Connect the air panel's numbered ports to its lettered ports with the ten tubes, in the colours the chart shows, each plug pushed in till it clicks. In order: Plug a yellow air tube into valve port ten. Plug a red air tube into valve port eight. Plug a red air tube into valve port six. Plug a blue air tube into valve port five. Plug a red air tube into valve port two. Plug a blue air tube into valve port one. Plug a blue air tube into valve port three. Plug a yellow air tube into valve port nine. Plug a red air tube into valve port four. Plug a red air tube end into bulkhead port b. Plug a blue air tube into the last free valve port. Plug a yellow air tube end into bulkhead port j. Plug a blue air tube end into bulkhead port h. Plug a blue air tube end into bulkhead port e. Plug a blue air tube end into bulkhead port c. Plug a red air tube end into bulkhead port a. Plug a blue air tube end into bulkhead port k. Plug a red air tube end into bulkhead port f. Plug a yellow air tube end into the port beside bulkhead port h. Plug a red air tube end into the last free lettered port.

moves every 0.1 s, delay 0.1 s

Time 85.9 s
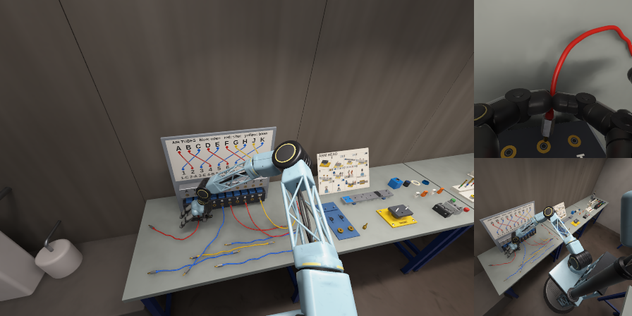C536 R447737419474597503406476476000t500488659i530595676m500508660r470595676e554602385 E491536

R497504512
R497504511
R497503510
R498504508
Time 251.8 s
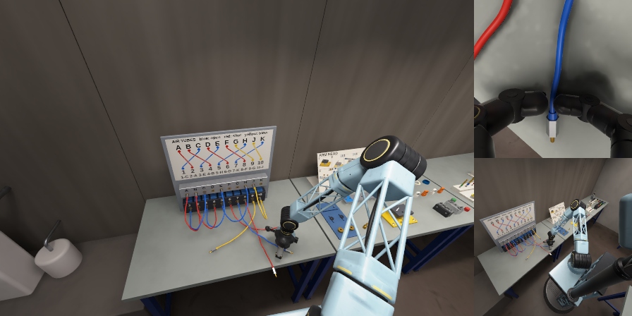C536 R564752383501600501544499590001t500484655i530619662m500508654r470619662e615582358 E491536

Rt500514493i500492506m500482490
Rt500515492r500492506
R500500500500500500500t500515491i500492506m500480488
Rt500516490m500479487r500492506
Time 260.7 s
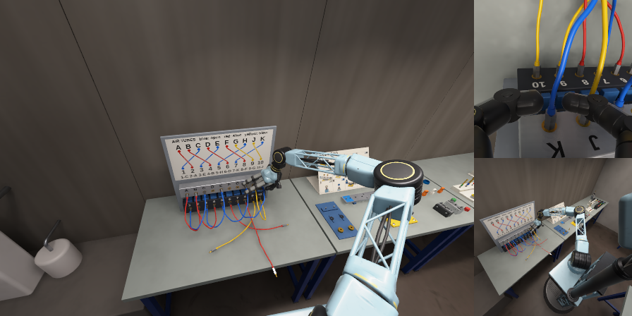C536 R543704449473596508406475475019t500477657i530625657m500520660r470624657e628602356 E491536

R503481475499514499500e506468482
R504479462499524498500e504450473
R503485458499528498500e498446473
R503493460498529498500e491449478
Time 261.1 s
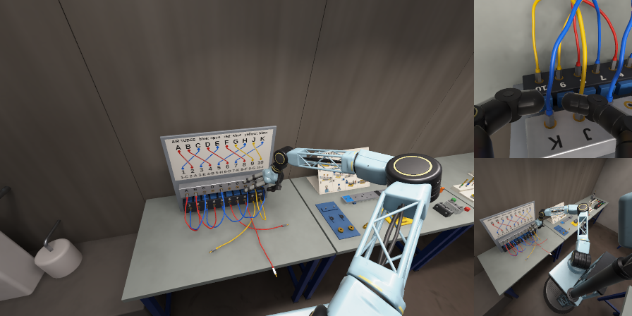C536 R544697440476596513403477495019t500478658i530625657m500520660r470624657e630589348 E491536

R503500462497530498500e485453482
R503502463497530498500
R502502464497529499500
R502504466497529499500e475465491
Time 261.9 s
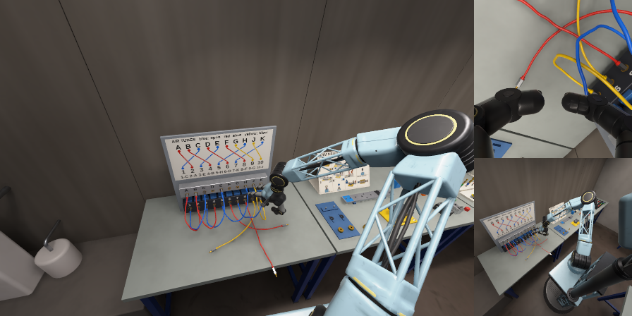C536 R548699409497598519436484575019t500478658i530625657m500520660r470624657e613554337 E491536

R502512469496534500500e477487503
R501514468496535501500e480490504
R501515467496536501500e482493505
R501516468496536502500e485496506
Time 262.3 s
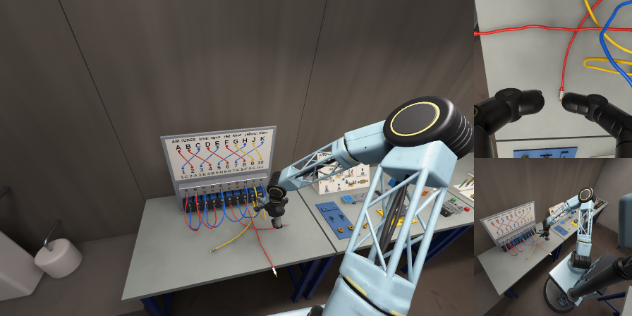C536 R549704395505599513481488597019t500478658i530625657m500520660r470624657e603547338 E491536

R501517469496537502500e488498506
R501517469497537503500e490499506
R501518470497537503500e491500506
R502518471498536503500e492501506
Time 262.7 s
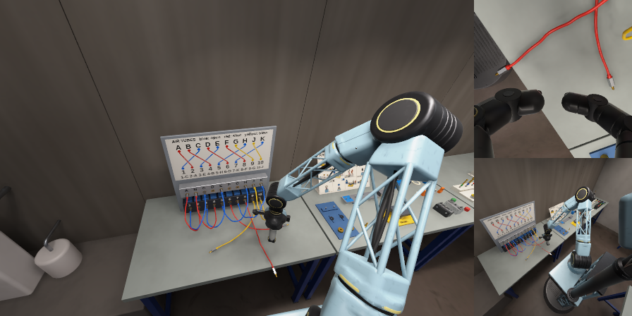C536 R549711382506600506535493593019t500478658i530625657m500520660r470624657e597546340 E491536

R501517473498535503500
R501516474499533504500
R501515476499530504500e493502506
R501514478499527503500e496503506
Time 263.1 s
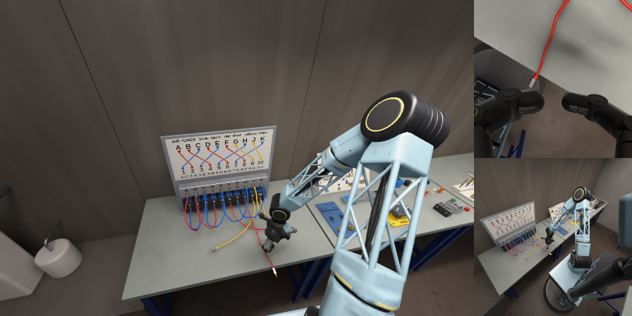C536 R549719370503600501578497563019t500478658i530625657m500520660r470624657e593546343 E491536

R501511483500521502500e497504506
R501508489500514501500e498503504
R500504494500507501500
hold
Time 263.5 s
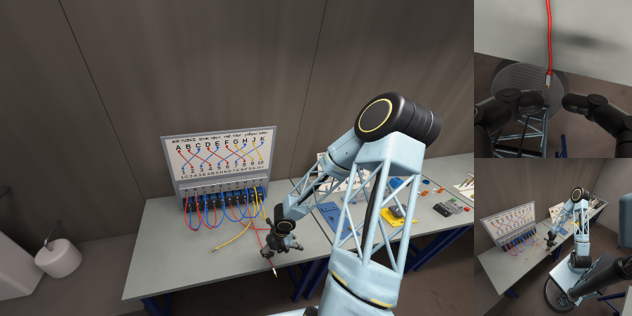C536 R550724362500600500594500535019t500478658i530625657m500520660r470624657e591548345 E491536

hold
hold
R499506501
R499514502500499500500
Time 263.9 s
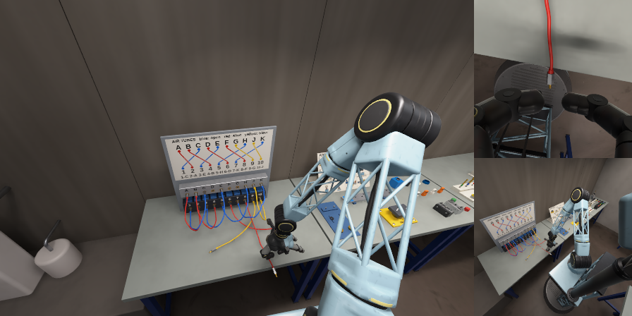C536 R550724362500600500594500533019t500478658i530625657m500520660r470624657e591548345 E491536

R498527504500498500500
R497537505500497499500
R497542504
R497541504500498500500e518548527
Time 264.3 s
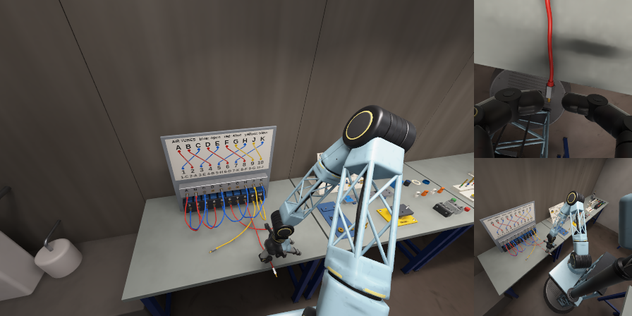C536 R549737363500600500593500536019t500478658i530625657m500520660r470624657e592558355 E491536

R499534502e527546518
R500526501e530542510
R500517501e526532504
R499511500e519522501
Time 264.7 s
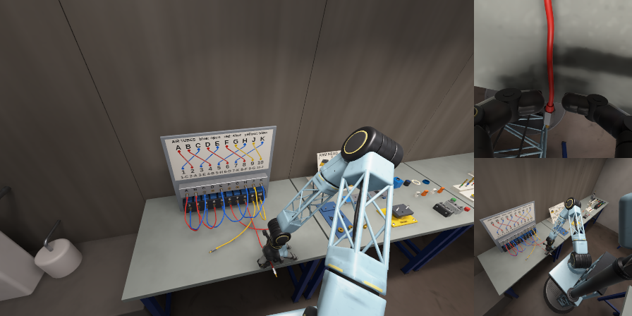C536 R548751364500600499593500538019t500478658i530625657m500520660r470624657e601577363 E491536

Re511511500
hold
R500503500
hold
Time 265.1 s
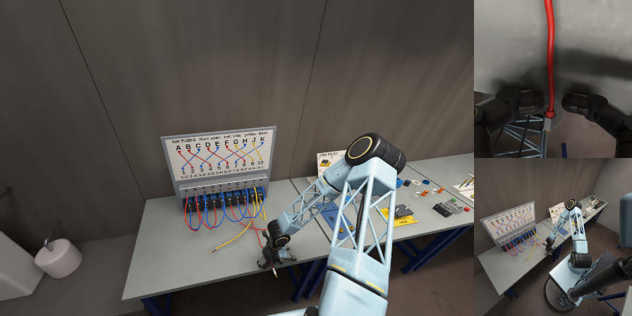C536 R548752364500600500593500537018t500479657i530625657m500520659r470624657e606583364 E491536

Rt500501501m500499501
Rt500504501m500496501
hold
Rt500504500m500496500
Rt500503500m500496500
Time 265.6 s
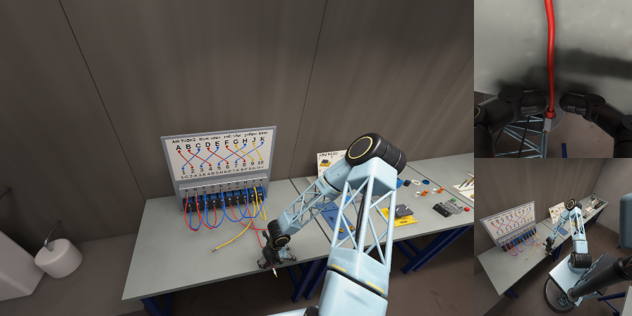C536 R548752365500600500593500537012t500481658i530625657m500517660r470624657e606583364 E491536

Rt500503501m500496501
Rt500503501m500496501
Rt500503501m500496501
Rt500503501m500496501
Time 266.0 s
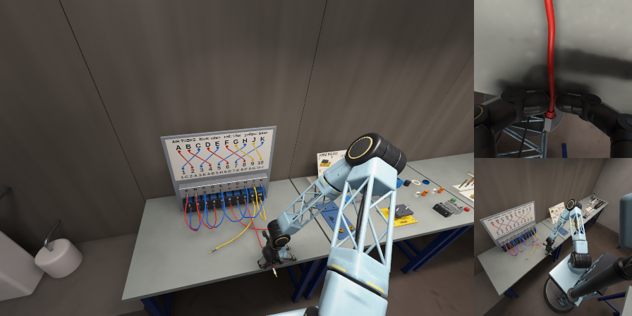C536 R548752365500600500593500537005t500484657i530625657m500512659r470624657e606583364 E491536

Rt500504501m500496501
Rm500496500
Rt500504500m500495500
Rt500500499m500499500
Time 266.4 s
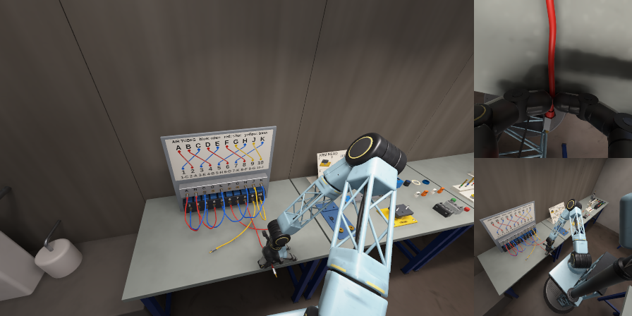C536 R548752365500600500593500537000t500487658i530625657m500510660r470624657e606583364 E491536

Rt500506496i500497503m500489494r500497503
Rt500512492i500493506m500480487r500495505
Rt500517489i500493506m500474481r500493506
Ri500492506m500474482r500492506
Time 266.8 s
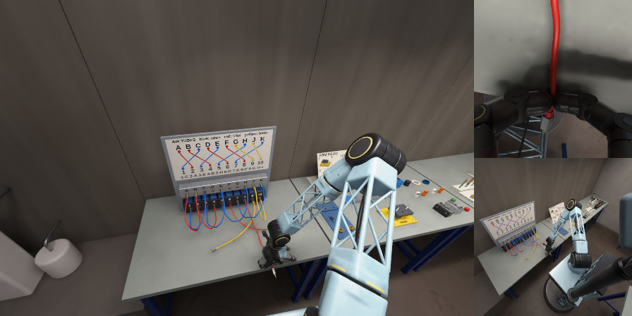C536 R548752365500600500593500537000t500487657i530621660m500509659r470622659e606583363 E491536

Ri500492506r500492506
Ri500492506r500492506
Ri500492506r500492506
hold
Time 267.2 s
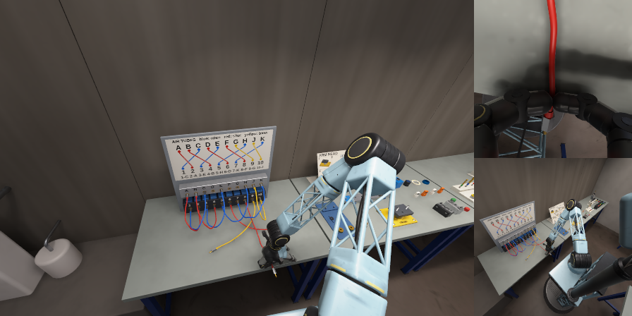C536 R548752365501600501593499537000t500487657i530618663m500509659r470618662e606583364 E491536

Ri500492506r500492506
hold
R499501499i500492506r500492506e506502497
R499499499e512503494
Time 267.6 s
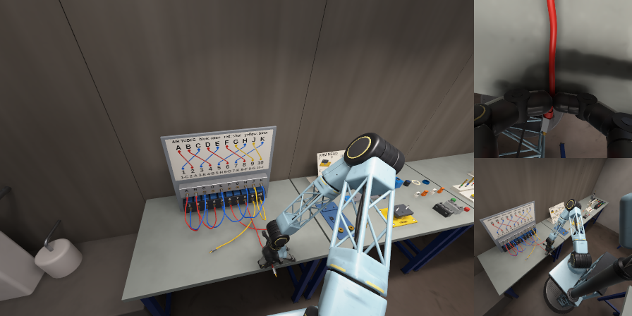C536 R548752365502600501593498537000t500487657i530616664m500509660r470616664e606583364 E491536

R499495499t500517489i500492506r500492505e513501492
R499491498i500492505m500474481r500492505e512496491
R500486499i500494504r500492505e508489489
R500483500r500492505
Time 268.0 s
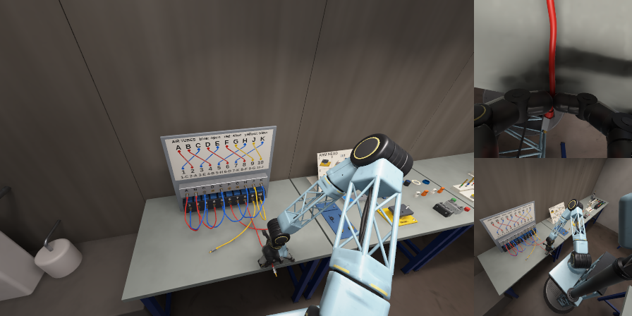C536 R548749364501600500593499537000t500487658i530608670m500509660r470608669e609583361 E491536

R500484500i500496502r500492505
R499486500i500497502r500493504
R500491500i500497501
Ri500497501
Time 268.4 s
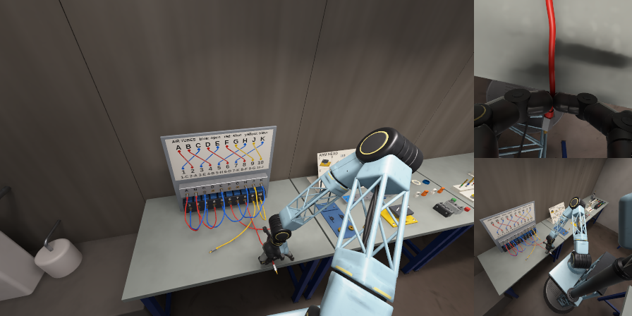C536 R548742364500600500593500537000t500487658i530604672m500509660r470599675e609575358 E491536

Ri500498501
Ri500496502r500499500
Ri500495502
Ri500497501r500499500
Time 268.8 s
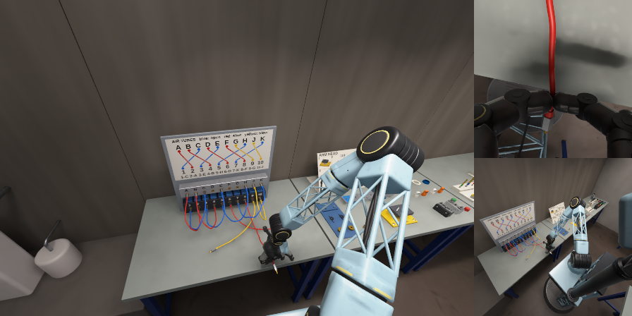C536 R548742364500600500593500537000t500487658i530600674m500509660r470597675e609574357 E491536

R498494501500498500500i500497501r500498501
R496487502500495499500i500497501r500497501
R489478507500486498500
R482472513500476498500
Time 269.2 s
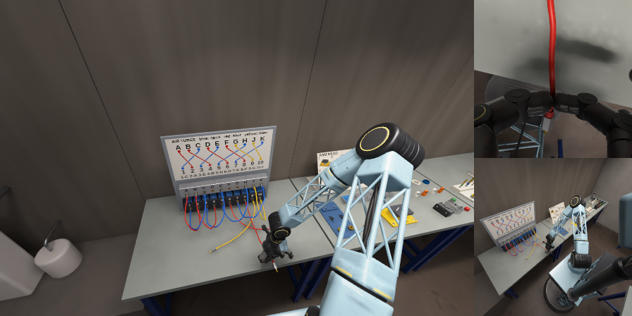C536 R547738365501600500590500543000t500487658i530596676m500509660r470595676e607571356 E491536

R476469517501468497500e469471496
R473470518501464496500e474477496
R473472519501463496500e478483497
R473474520502463497500e482486497
